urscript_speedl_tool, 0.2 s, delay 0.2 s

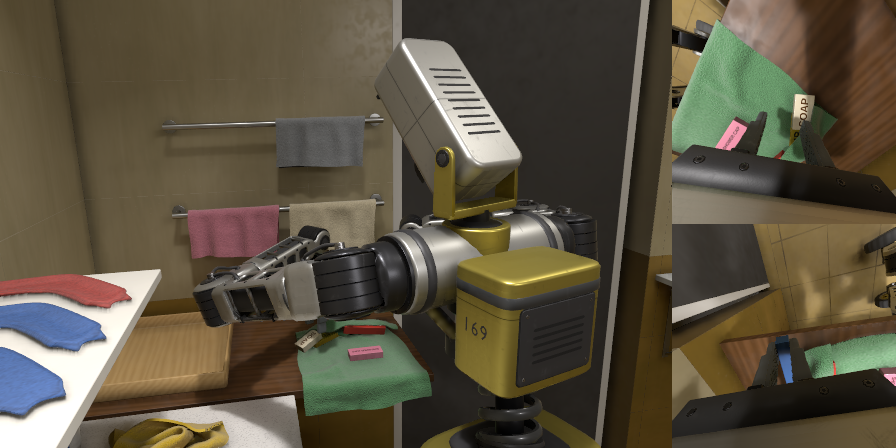R 168 499 1228, -8 98 16, 17 17 -97, 17. L -64 488 1062, -2 100 4, -56 -5 83, 47. Base. Camera 571, -1 23 97, 100 3 0

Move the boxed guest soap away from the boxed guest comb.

speedl(in_tool([0.000, 0.000, 0.000, 0.00, 0.00, 0.00]), a=5) # right
rq_move(231) # right
speedl(in_tool([0.019, 0.047, 0.010, 0.07, -0.16, -0.25]), a=5) # left
rq_move(147) # left
set_base([0.000, 0.000, 0.00])
